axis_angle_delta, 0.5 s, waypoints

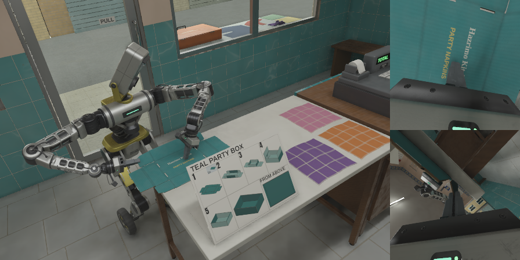R 322 -126 865, 29 95 -12, -58 7 -81, 2. L 468 73 857, -5 -34 -94, -99 14 0, 0. Base. Camera 1429 -540 1732, -69 49 -54, 63 77 -10

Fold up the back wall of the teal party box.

right position: 0.8 -0.1 0.8; rotation: 0.16 0.99 -0.03 16.7; gripper: 0.3
left position: 0.0 0.0 -0.6; rotation: 0.41 0.78 -0.46 0.2
base: 0.0 0.0 0.0
